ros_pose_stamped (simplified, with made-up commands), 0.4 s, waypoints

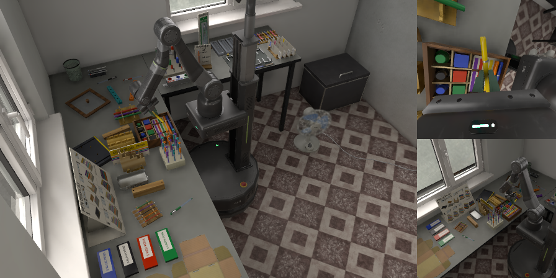R 368 -79 104, -32 -9 -94, -91 -23 33, 10. Base. Camera 735 1463 1514, -28 -63 -72, -90 43 -2
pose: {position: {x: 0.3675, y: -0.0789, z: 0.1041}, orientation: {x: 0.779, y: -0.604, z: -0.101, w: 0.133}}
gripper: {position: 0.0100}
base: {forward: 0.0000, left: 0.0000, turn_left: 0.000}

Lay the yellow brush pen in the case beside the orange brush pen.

pose: {position: {x: 0.3412, y: -0.0298, z: 0.0939}, orientation: {x: 0.687, y: -0.698, z: -0.144, w: 0.142}}
gripper: {position: 0.0071}
base: {forward: 0.0000, left: 0.0001, turn_left: 0.000}
